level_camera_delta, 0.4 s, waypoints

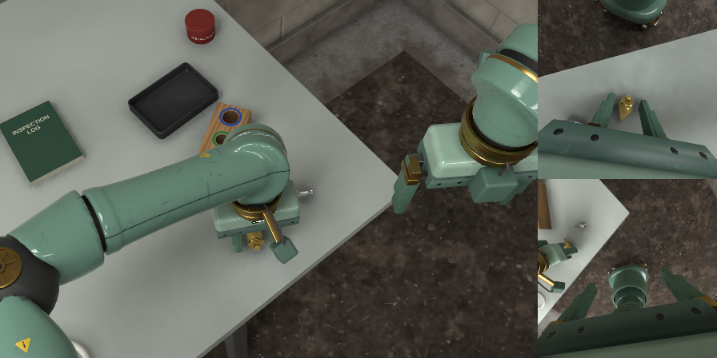R 221 568 285, 0 100 0, 99 0 11, 110. L 1 782 317, 1 100 -5, -98 0 -21, 42. Camera 1608, 2 88 47, 100 -3 0

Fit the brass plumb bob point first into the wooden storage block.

R500500500 L500506499500500500501
